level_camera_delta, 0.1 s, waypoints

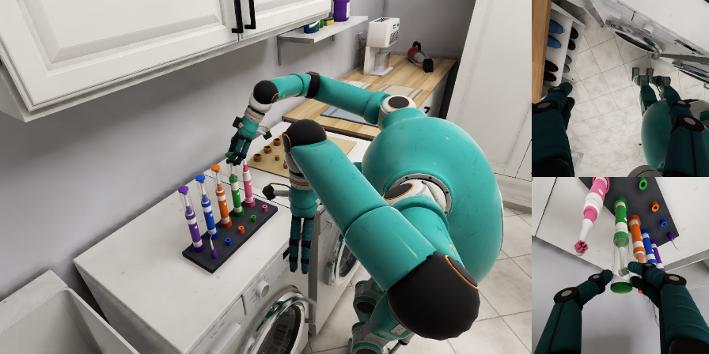R -149 517 902, -53 84 -12, 24 2 -97, 21, tips 0 -19 146, 12 18 147, -12 20 146. L 48 495 497, 0 100 -1, 26 1 97, 126, tips 0 75 145, 12 -74 147, -12 -74 147. Base. Camera 772, -4 55 83, 100 7 0

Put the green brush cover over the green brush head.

R500513500499500501486t500507498i500495499m500496499 L500500500 B500500500
